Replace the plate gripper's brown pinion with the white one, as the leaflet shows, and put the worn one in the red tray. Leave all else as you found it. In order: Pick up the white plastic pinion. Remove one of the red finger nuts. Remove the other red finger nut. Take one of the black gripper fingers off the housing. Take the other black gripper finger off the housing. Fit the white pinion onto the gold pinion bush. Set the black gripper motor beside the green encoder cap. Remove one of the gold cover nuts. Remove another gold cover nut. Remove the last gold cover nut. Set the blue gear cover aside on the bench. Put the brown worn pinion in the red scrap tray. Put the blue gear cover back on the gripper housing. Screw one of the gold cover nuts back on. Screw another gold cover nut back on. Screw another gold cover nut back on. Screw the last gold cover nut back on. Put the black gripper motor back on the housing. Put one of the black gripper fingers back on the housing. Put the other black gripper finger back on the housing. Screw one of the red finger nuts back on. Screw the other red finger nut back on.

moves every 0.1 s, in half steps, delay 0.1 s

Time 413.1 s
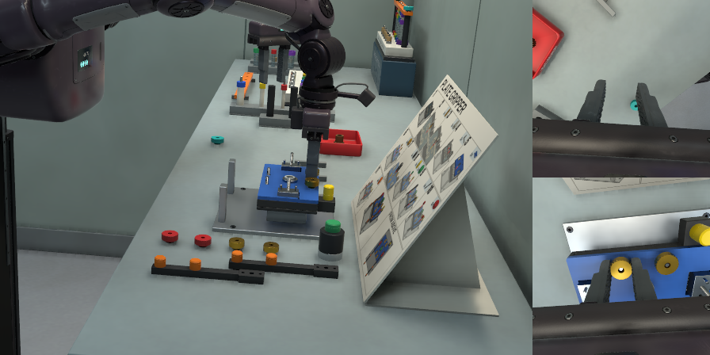C518 R528611599500600500493500400023e469523556 L509586683500600500417500444036e452510730

hold
R498500498500500500515
R498500498500500500510
hold
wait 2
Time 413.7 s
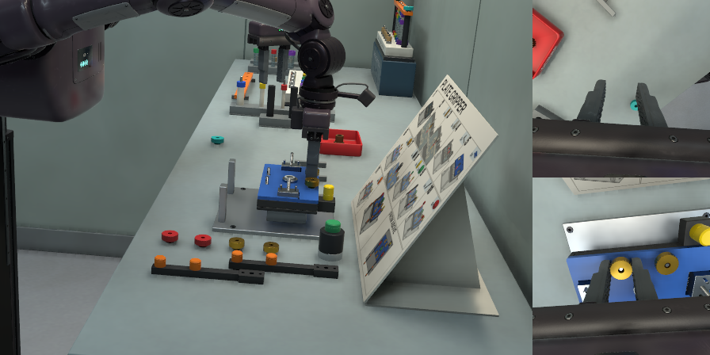C518 R528611599500600500493500400032e469523556 L509586683500600500417500444036e452510730

hold
hold
hold
R498498498500474500500
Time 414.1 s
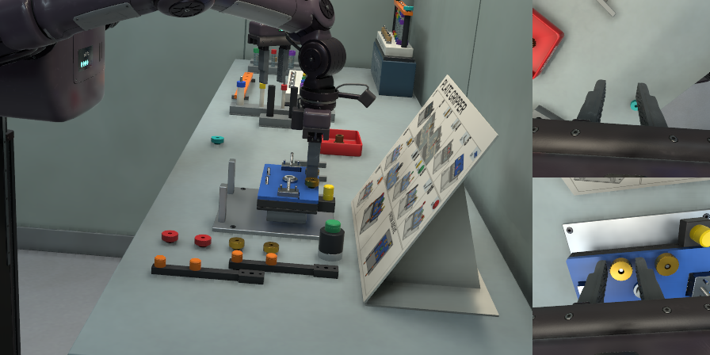C518 R528611599500600500493500400033e469523556 L509586683500600500417500444036e452510730

R498498498500430500500
R498498498500402500500
R496498500500392500500e493476517
R496500500502390500500
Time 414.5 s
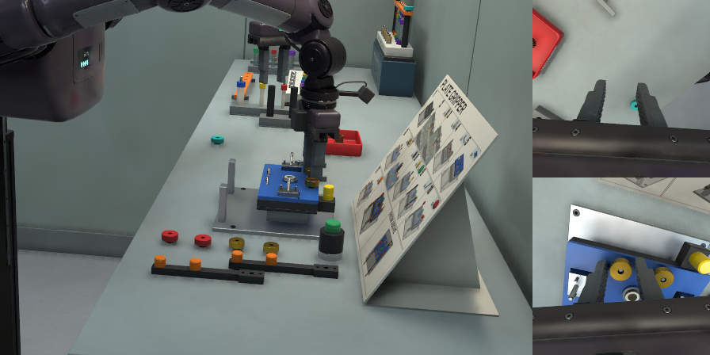C518 R528611599500600500537500407033e468521557 L509586683500600500417500444036e452510730

R496498498502392500500
R498498496500392500500e497492512
R498498498500392500500e499498510
R496498500500392500500e502504506
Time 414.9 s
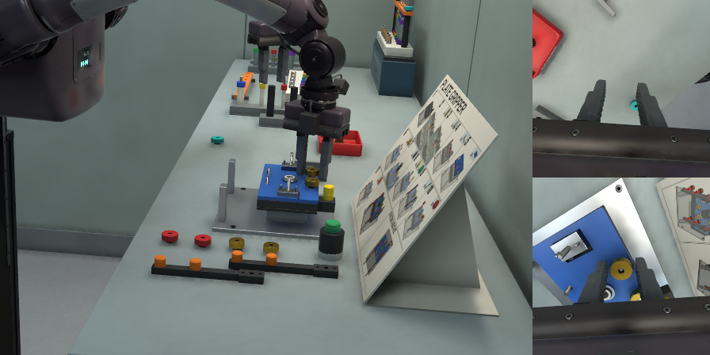C518 R528611598499600500594500466033e467516559 L509586683500600500417500444036e452510730

R496498498500390498500e502504502
R496500498500390500500e502506502
R498498498500392500500
R498500500502392500500e502504506
